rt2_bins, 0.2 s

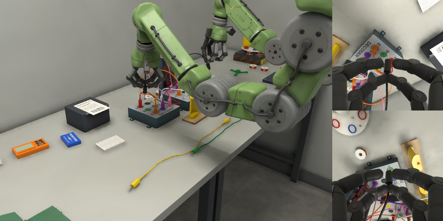R 573 -276 174, 14 8 -99, -92 39 -10, 12, tips 18 -14 131, 18 14 130, -18 7 144, -18 -6 144. L 617 100 170, 24 -22 -95, 76 65 5, 12, tips 18 14 131, 18 -14 130, -18 -6 143, -18 5 144. Base. Camera -45 869 560, 54 -72 -43, -80 -60 0

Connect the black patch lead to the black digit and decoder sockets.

0 128 128 128 128 128 128 232 128 128 128 128 128 128 128 128 128 128 128 128 128 128 128 128 128 128 231 128 128 128 128 128 128 128 128 128 128 128 128 128 128 128
